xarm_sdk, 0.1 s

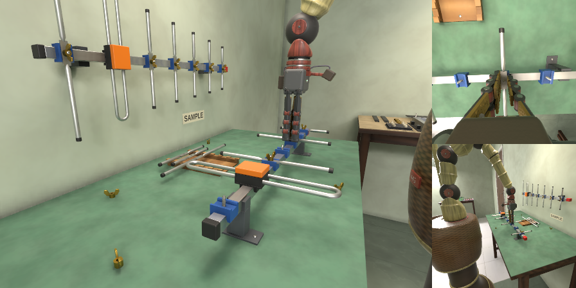R 494 -29 100, 2 0 -100, -10 -99 0, 13. Base. Camera 428 668 246, 39 -88 -26, -92 -40 0
arm.set_servo_cartesian([494.1, -28.6, 99.8, -179.9, -0.9, -6.0])
arm.set_gripper_position(86)
base.move(0.0, 0.0, 0.0)

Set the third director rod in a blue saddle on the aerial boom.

arm.set_servo_cartesian([493.7, -28.9, 99.2, -179.9, -0.9, -6.0])
arm.set_gripper_position(182)
base.move(0.2, 0.2, 0.0)
